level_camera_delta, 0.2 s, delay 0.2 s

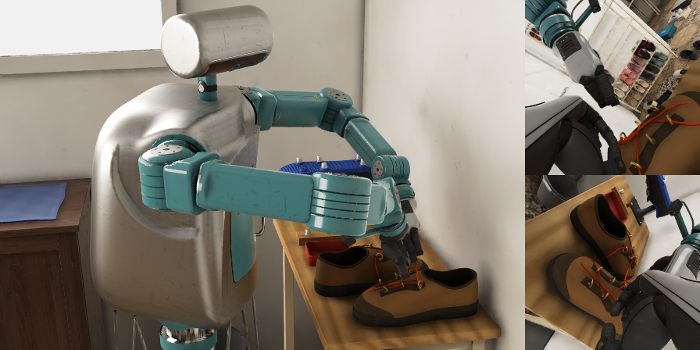R 280 689 1335, 37 90 -21, 11 18 98, 5, tips 18 33 107, 18 61 108, 6 43 74. L 314 699 1427, 23 95 -20, -2 21 98, 0, tips 17 -39 107, 19 -51 108, 7 -44 66. Base. Camera 817, -1 32 95, 100 2 0

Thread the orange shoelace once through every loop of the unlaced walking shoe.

R506498497497501497499t500499500i499500500m499500500 L502507502499500497500t501496498i501505497m500500499
